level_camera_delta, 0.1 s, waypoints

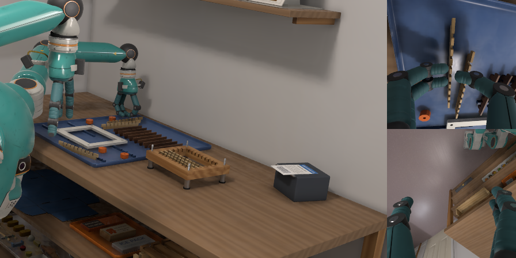R -244 368 1310, 0 100 0, -3 0 100, 126, tips 0 -75 146, 12 74 147, -12 74 147. L -177 608 2296, 8 99 -9, 72 -12 -69, 9, tips 0 13 129, 12 -13 131, -12 -13 131. Base. Camera 637, 3 26 96, 99 -11 0

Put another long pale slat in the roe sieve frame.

R500500500 L500507500501502500499t500500501i500500500m500499500 B500500500
